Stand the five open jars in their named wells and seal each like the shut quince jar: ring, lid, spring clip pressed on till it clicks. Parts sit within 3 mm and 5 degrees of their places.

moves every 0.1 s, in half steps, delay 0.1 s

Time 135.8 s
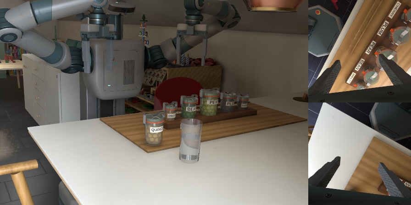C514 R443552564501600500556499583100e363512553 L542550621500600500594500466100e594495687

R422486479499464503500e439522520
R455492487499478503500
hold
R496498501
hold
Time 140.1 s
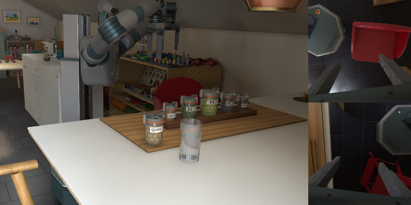C514 R504550687500600500452500588100e464515624 L521550811500600500583500555100e495496895

B480520567
B482519560
B484517553
B486514545
B489512537
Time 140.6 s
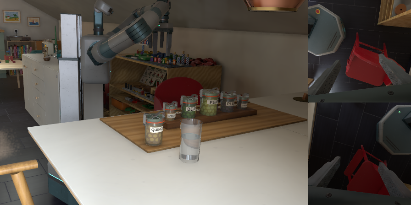C514 R512550725500600500432500574100e486515651 L498551849500600500567500574100e458496922

B492509528
B495506519
B498503509
hold
hold
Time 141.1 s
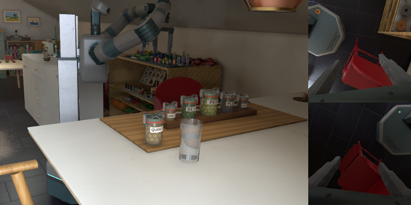C514 R512550734500600500428500569100e491515659 L491550858500600500562500578100e446496928

hold
hold
hold
hold
hold
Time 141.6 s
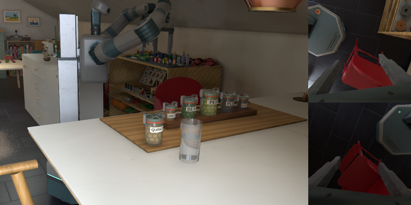C514 R512551734500600500428500569100e491515659 L492550857500600500563500578100e447496928

R501518494 L498520497500506500500
R505542489 L498544494500512500500
R511574480 L499576488500520500500
R516598477e491554470 L501598484500526500500
R518618470e485564464 L501620480500532500500e542554508
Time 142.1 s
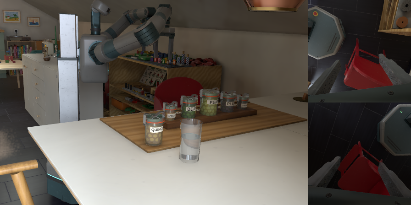C514 R514562731500600500428500569100e490522655 L492562855500600501570500571100e451501929

R520630469e481570462 L500634478499534498500e545560505
R518638470e483572465 L498640480499532498500e548566503
R515642475e484570470 L499642484497526499500e547572501
R509644484e487564477 L498644489498518501500e546576503
R503644491 L499644496e543580502
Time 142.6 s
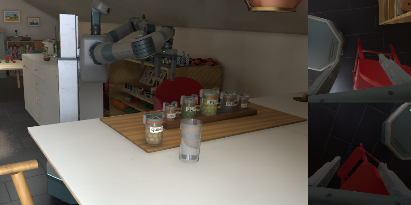C514 R519596725499600500428500569100e487537648 L492596851500600500585500553100e461515930

R499644496 L499644498e540584502
R499644498 L497644499499500498500e536586502
R498646501504500495500 L497644499495500496500e525594507
R501644504508500490500 L501644497490500492500e511602516
R502644506520500479500 L503644493475498485500e475618541
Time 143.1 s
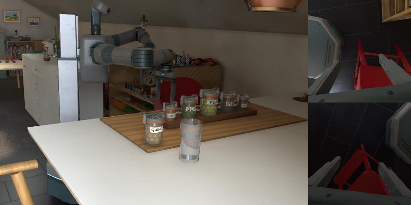C514 R519626725501600501428500569100e486550646 L493626851501600498585500553100e468535931

R507642510530500470500 L503644491464496479500e442632560
R508642512537498462500 L505642489455494473500
R509638513540496460500 L506638488451494471500
R508638519542488459500 L511638488451494471500
R506634523543480460500 L511634488451494471500e402620534
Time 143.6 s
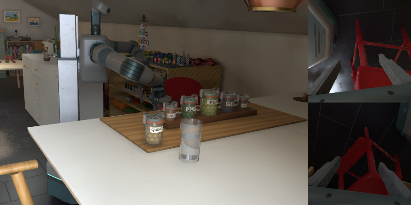C514 R521658728526593527426501568100e472563638 L494658848518593467583503555100e451565943

R499622527539472466500 L512622489456496472500
R493606529537468469500 L512608492460496474500
R490598531533466474500 L512602492465496478500
R488602528526464482500 L511604495471496483500
R489602527521464488500 L509602496479496488500
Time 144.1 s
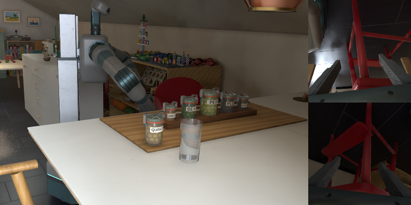C514 R520683734533575557413502549100e469576639 L496683845534575443583505556100e437586944

R490590521513468494500 L511588498
R493566515505478497500 L507566500
R496536508501488497500 L506536501
L501514502
L501502502499500498500
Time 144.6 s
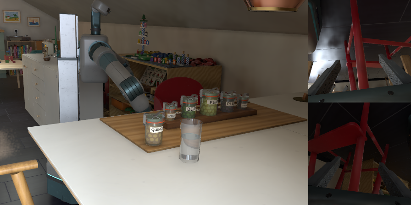C514 R519697737526571566406502534100e474585644 L498697845537571440582505557100e436596941

hold
hold
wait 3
R501498502 L502498499
hold
hold
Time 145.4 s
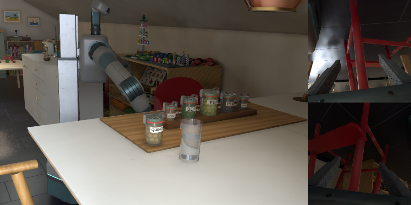C514 R519697737526571566406503534100e474585644 L498697845537570439582505557100e436596941

hold
R509520516 L507520475502498499500
R518544534500498500500 L519544450
R528572558 L530570428500498500500
R532584575 L544584423
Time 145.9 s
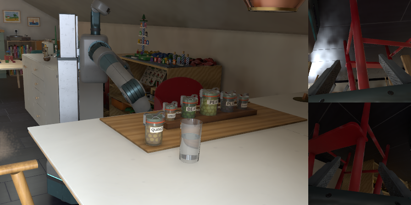C514 R522703742525571566406502533100e478591649 L501703838538571440582505557100e438605935

R532590585 L547590421
R531588583 L547588424
R527578574 L541578433
R520564561 L535564444
R515542543 L523544462
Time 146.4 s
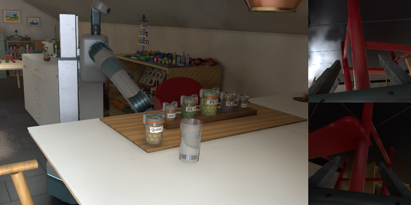C514 R529723761525570567406502533100e485610666 L512723821537570440582505557100e449620917

R508526526498500501460 L512526479502500499460
R505510511498500501460 L506510491502500499460
R502502503500500500460 L503502498500500500460
R498498501500500500460 L500498500500498500460
R497498499500500500460 L500496500500498500460
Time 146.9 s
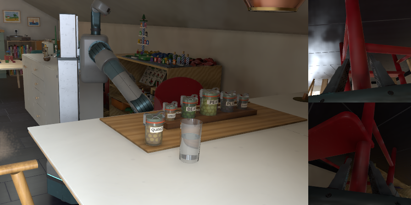C514 R529726763524571566406501533031e486613671 L513726819538571440582505557030e450623913

R502498499499500498490 L497498499500500500469
R502498499498500497490
R502498499498500497490
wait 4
R502486499 L497486499
R502476499 L497476499
R502474499 L497474499
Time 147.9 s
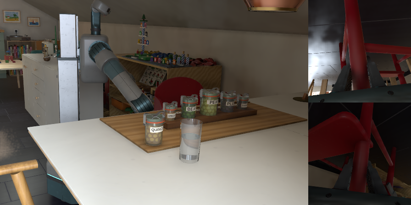C514 R529726763524571566406500534031e487612670 L513726819538571441582504557031e450623913

hold
hold
hold
hold
hold
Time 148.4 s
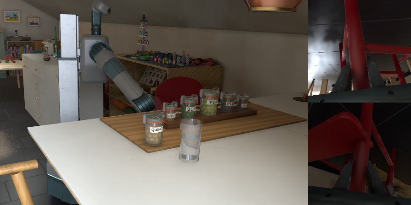C514 R529724763523572566406499533031e488610670 L513724819537571440582505557031e450622914

B496499500
B490496500
L496482498 B483494500
B475491500
R494472492 L494480495 B468489500
B462487500
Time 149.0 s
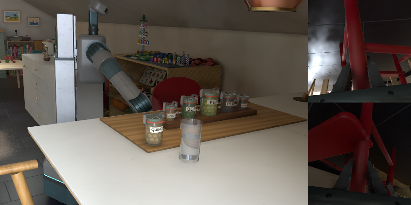C514 R520724757523572566406500533031e479610664 L503725814537571441582505558031e440622908

B456485500
B451482500
B447481500
L498472497 B442480499
R496488501 L498470497 B438479499
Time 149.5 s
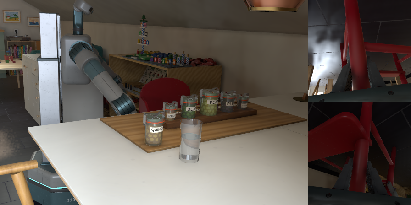C514 R499723744523572566406500533031e455608649 L481725802538571441581505558031e415623894

B436477500
R489492498502500496500 L500474493 B434476500
B433476500
R489494498 B432476500
B432476499
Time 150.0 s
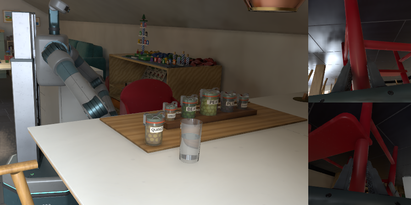C514 R467722725525571566406501534031e420609629 L448723783537571440581506558031e382621876

R488506504 B433477499
R487496499 B436478500
B439478500
B442479500
R483496500 B445481500
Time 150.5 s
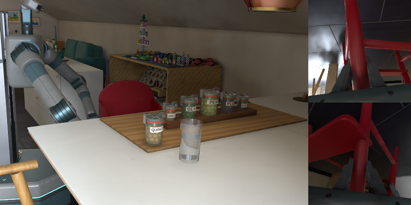C514 R436722705525571565406502534031e389609610 L417723764537571440581506558031e351621857

B450482500
B455484499
L504496485 B461486500
L505484489 B468489500
B475491500
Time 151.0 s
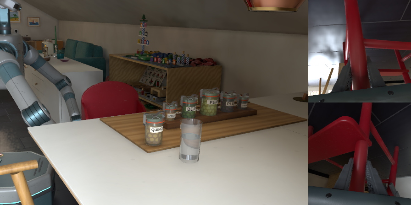C514 R413721692526571565406502535031e367609598 L394723751537571440581506558031e331621844

B481494500
R485508506 B488496500
R482498505 L499484488
hold
hold
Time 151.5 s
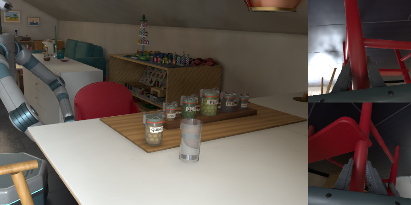C514 R406721688526571566406502535031e361610594 L387723747537571440581506558031e325621842

hold
hold
R487508509500496500540 L505496487501500497540
R487508509500496500540 L505496487501500497540
R487508509500496500540 L504502495502500499540
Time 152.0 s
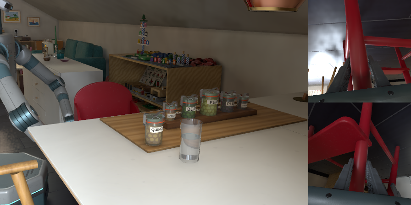C514 R405722689525570566406502534061e362610595 L388722745538570440582505557071e325622841

R496506498498500501539 L501504504502500499529
hold
R499500498500500500500
hold
hold
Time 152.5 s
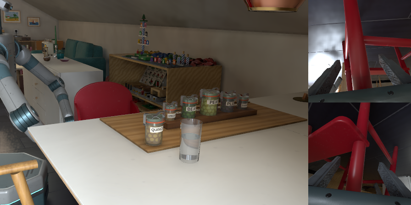C514 R405723689525571566406502533100e362611595 L388723745538571440582505558100e325622841

R494488492 L495488506
R489472476 L486472522
R481450455 L474450540
R475428435 L463428559
R470412421 L454414571
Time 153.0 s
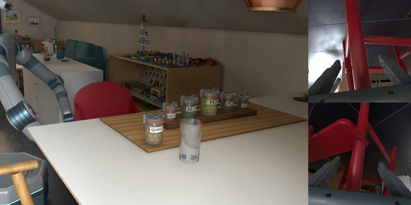C514 R402716682525571566406502534100e359604588 L384716751538571441582504558100e321617848

R466404412 L450404579
R464404413 L447406578
R466410419 L452408575
R472422432 L457422564
R478438447 L468438549
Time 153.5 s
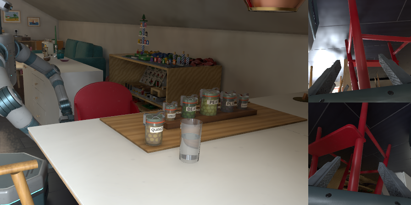C514 R396696664525571566406502534100e352583571 L374696768538571441581504558100e309600866

R485458464 L478460532
L489478515
R495492493
hold
L500498500
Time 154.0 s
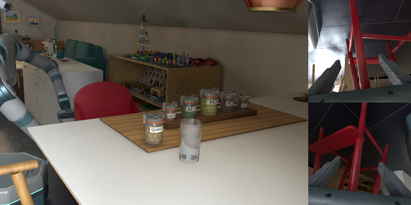C514 R394691659525571566406502533100e349577568 L371691772538571440582505558100e307594870

hold
hold
hold
hold
hold
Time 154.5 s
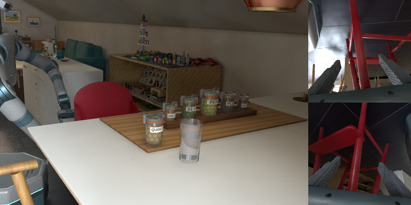C514 R394691659525571566406502533100e349577568 L371691772538571440582505558100e307594870

hold
hold
hold
hold
hold
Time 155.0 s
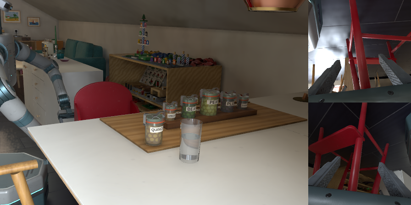C514 R394691659525571566406502533100e349577568 L371691772538571440582505558100e307594870

done
